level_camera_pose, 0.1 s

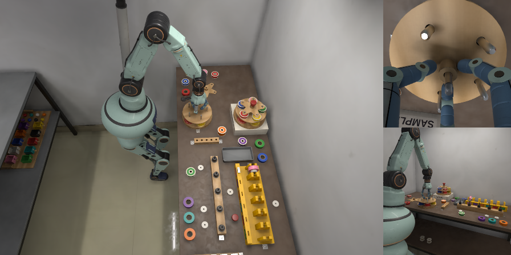R 38 1205 911, -1 100 -1, 25 1 97, 34, tips 0 -25 146, 22 12 147, -21 13 147. Base. Camera 1290, 0 84 54, 100 0 0
R510801478499600499525501597034t500500500i500500500m500500500 B500500500

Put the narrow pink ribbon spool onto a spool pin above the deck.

R509795478499600499525501597034
